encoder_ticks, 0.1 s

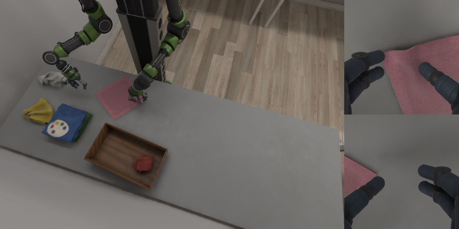R joints 35 -16 103 39 -103 56, 348 -308 877, 18 0 -98, -1 -100 0, 42, tips 0 -30 146, 12 29 147, -12 29 147. L joints -20 -25 103 32 -49 127, 312 90 833, 1 0 -100, 53 -85 0, 42, tips 0 30 145, 12 -29 147, -12 -29 147. Torso joints 777. Base. Camera 705 430 1835, -33 -9 -94, -27 96 1
2444,1871,3224,2486,880,2683,42,0,-30,146,12,29,147,-12,29,147,1820,1767,3219,2407,1491,3494,42,0,30,145,12,-29,147,-12,-29,147,777,0,0,2048

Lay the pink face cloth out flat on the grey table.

2444,1871,3224,2486,880,2683,42,0,-30,146,12,29,147,-12,29,147,1824,1797,3249,2433,1383,3423,42,0,30,145,12,-30,147,-12,-30,147,777,0,0,2048
